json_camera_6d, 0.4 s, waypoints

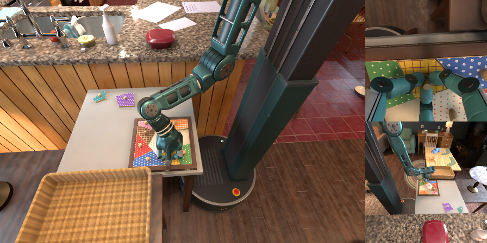R -50 135 713, -3 64 77, -87 -39 29, 9, tips 0 -12 152, 12 7 152, -11 6 152. Base. Camera 1414, 2 -63 -77
{"arm": {"position": [-0.050, 0.135, 0.713], "rotation": [-0.486, 0.661, -0.571, -0.873, -0.393, 0.288], "gripper": 0.009, "thumb": [0.000, -0.012, 0.152], "index": [0.012, 0.007, 0.152], "middle": [-0.011, 0.006, 0.152]}, "base": [0.000, 0.000, 0.000]}

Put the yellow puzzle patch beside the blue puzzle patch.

{"arm": {"position": [-0.049, 0.137, 0.714], "rotation": [-0.486, 0.662, -0.571, -0.873, -0.392, 0.289], "gripper": 0.013, "thumb": [0.000, -0.014, 0.152], "index": [0.014, 0.008, 0.152], "middle": [-0.013, 0.008, 0.152]}, "base": [0.000, 0.000, 0.000]}
